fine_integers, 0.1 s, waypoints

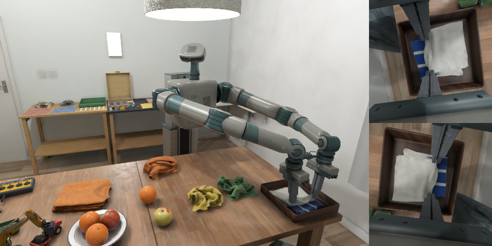R 753 84 52, 6 11 -99, 97 -24 3, 2. L 784 204 53, 0 -12 -99, -97 25 -3, 2. Base. Camera 1235 -797 712, -81 50 -32, 52 85 0
75276,8445,5232,-24350,-19018,-1800,187,78362,20367,5274,18712,-24258,1521,230,0,0,0

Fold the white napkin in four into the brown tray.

76226,8264,3884,-24380,-19045,-1829,0,79264,20159,4058,18728,-24268,1641,0,2,14,1
